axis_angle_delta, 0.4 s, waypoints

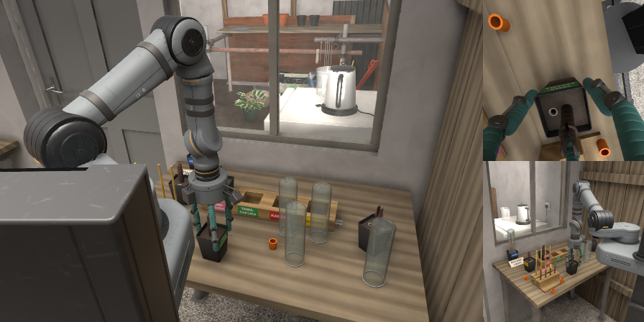R 396 -78 78, 1 0 -100, -98 -20 -1, 82. Base. Camera -339 -234 723, 87 8 -48, 6 -100 -5

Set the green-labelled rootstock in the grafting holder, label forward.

position: 2.2 -0.9 3.6; rotation: 0.00 0.03 -1.00 8.3; gripper: 7.8
base: 0.0 0.0 0.0
